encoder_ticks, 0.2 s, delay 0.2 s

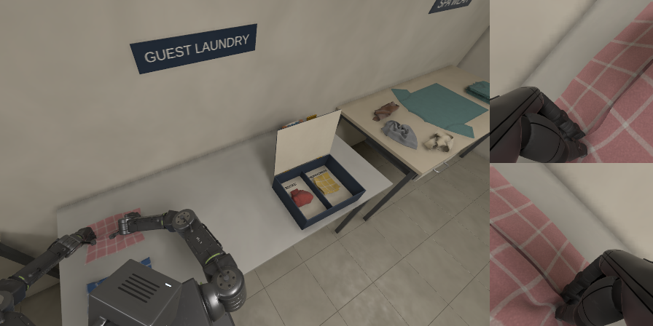R joints 73 -2 -101 55 43 -58 77, 615 72 13, -1 0 -100, 100 1 -1, 0, tips 13 31 105, 18 44 106, 4 42 105, -11 40 103, -23 40 91. L joints 87 41 -122 76 62 -26 52, 630 256 13, 0 0 -100, -99 15 0, 0, tips 13 -31 105, 18 -42 106, 3 -41 106, -10 -38 102, -23 -40 92. Torso joints 721. Base. Camera -49 -157 1116, 54 -33 -77, -47 -88 5
2875,2021,899,2679,2541,1386,2919,0,13,31,105,18,44,106,4,42,105,-11,40,103,-23,40,91,3035,2515,654,2910,2755,1757,2641,0,13,-31,105,18,-42,106,3,-41,106,-10,-38,102,-23,-40,92,721,0,0,2048

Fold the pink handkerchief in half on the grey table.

2882,2026,903,2694,2544,1376,2919,0,14,45,100,17,36,103,4,38,104,-10,38,102,-23,40,92,3046,2522,655,2922,2761,1748,2635,0,13,-45,101,17,-35,103,3,-37,104,-10,-38,102,-24,-40,92,721,0,0,2048
